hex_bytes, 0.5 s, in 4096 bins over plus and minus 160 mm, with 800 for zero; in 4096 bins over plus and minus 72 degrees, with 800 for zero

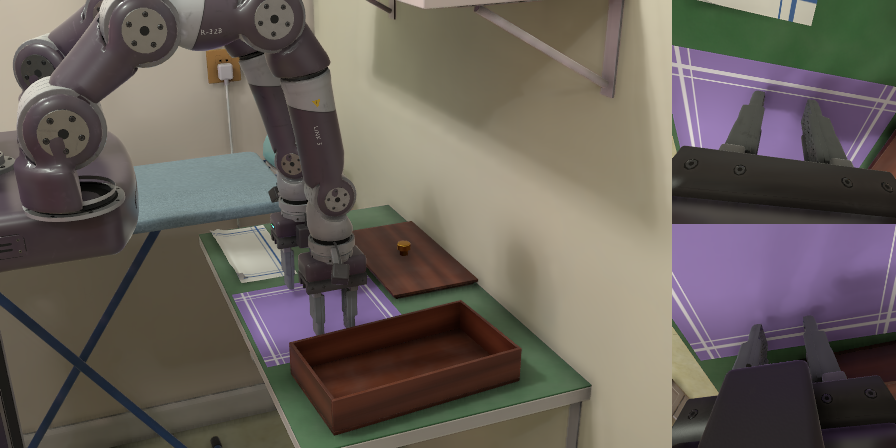R -22 643 1117, 0 100 0, 95 0 33, 40. L -77 644 1287, 0 100 0, 95 0 32, 40. Base. Camera 672, -1 39 92, 100 3 0

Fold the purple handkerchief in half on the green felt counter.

8138007FF8008008009428178067FE800800800940800800800
